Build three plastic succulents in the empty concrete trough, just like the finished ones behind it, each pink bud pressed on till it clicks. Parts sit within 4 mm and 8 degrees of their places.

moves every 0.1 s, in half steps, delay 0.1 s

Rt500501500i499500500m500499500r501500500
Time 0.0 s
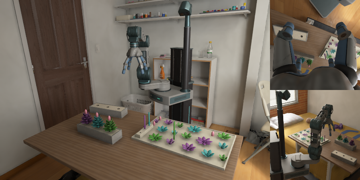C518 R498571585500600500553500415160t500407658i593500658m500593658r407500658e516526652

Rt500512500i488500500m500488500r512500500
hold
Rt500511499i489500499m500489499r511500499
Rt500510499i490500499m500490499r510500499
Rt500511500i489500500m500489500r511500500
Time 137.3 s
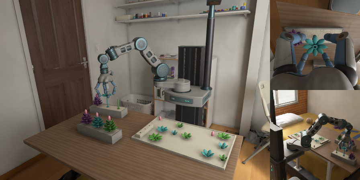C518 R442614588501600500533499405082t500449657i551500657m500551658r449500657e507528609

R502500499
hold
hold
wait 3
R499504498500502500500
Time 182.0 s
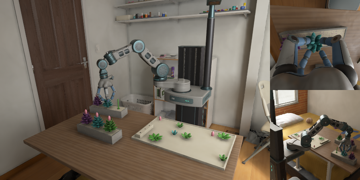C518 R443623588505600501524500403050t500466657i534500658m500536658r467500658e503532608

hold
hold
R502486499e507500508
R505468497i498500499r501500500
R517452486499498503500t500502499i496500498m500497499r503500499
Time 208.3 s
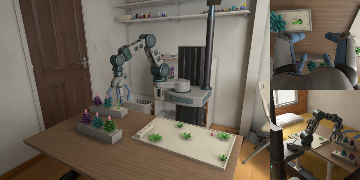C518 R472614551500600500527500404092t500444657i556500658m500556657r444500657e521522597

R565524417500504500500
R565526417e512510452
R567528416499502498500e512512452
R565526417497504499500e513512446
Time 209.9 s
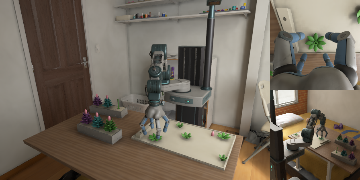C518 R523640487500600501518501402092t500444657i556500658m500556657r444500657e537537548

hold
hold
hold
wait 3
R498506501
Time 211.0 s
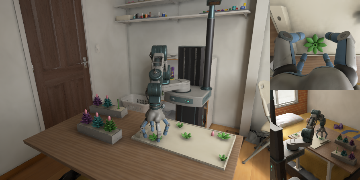C518 R523644487500600500518500402092t500444657i556500658m500556657r444500657e537539546

R500512500
hold
hold
Rt500505500i495500500m500495500r505500500
R500500500
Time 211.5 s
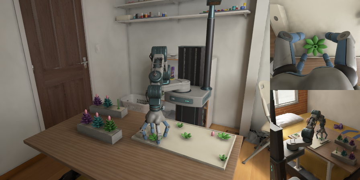C518 R523646487500600500518500402092t500444657i556500658m500556657r444500657e537540545

Rt500505500i495500500m500495500r505500500
Rt500505500i495500500m500495500r505500500
Rt500500501i499500500m500499500r505500500
Rt500502499i495500499m500495499
Rt500503499r505500499
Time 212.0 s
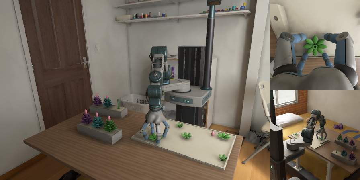C518 R523646487500600500518500402084t500449658i552500658m500552658r449500658e537540545

Rr504500499
hold
hold
R500484500e499498510
R499466503
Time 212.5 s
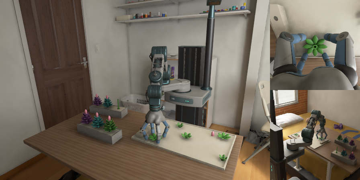C518 R523646487500600500518500402083t500449657i551500657m500551657r449500657e537540545

R489450518
R477444536500498500500
R460448559
R448458578502496499500
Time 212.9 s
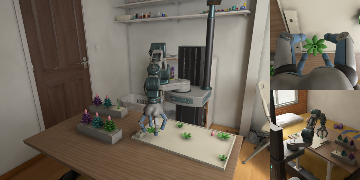C518 R520635492499600499519499402083t500449657i551500657m500551657r449500657e536535552

R443468585
R442474588500496500500
R443476590500496500500
R441474591502496499500
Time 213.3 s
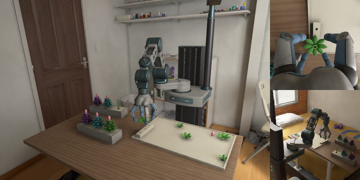C518 R507629511499600499522499402083t500449657i551500657m500551657r449500657e531528567

R440476589502496499500
R442476588502496499500
R442476588502496499500
R442476588500496500500e489492566
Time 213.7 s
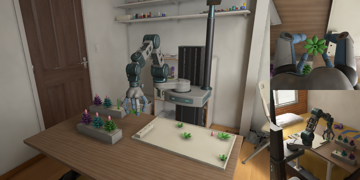C518 R495623530500600499525499403083t500449657i551500657m500551657r449500657e528523582

R440476589501496502500e491494565
R441476591501496502500
R442476588502496499500
R442476588502496499500
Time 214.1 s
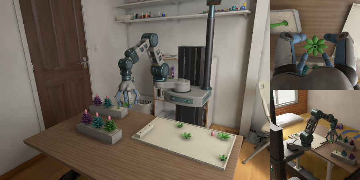C518 R482618550500600499528500404083t500449657i551500657m500551657r449500657e526521596

R442476588
R445478586500498500500
R449484577500496500500
R456492564
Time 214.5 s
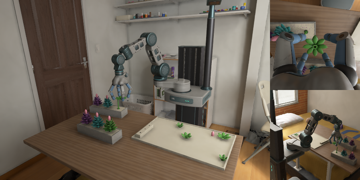C518 R469613568500600499530499405083t500449657i551500657m500551657r449500657e524520607

R472504544503498501500
R484512525
R493510511
hold
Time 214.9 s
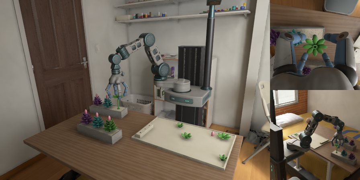C518 R464614577500600500532500405083t500449657i551500657m500551657r449500657e521521610

R500500500
hold
hold
hold
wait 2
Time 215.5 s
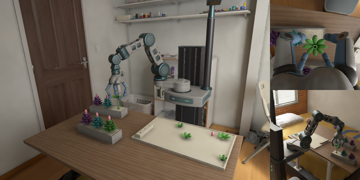C518 R464614577500600501532501405083t500449657i551500657m500551657r449500657e521521610

hold
R500504500
R502508499
R502510499
R500510500
R500510500
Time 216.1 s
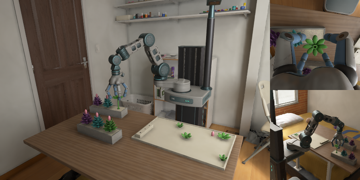C518 R464616577500600500532500405083t500449657i551500657m500551657r449500657e521521610

R500512500
R500516500
R500520500
R500526500
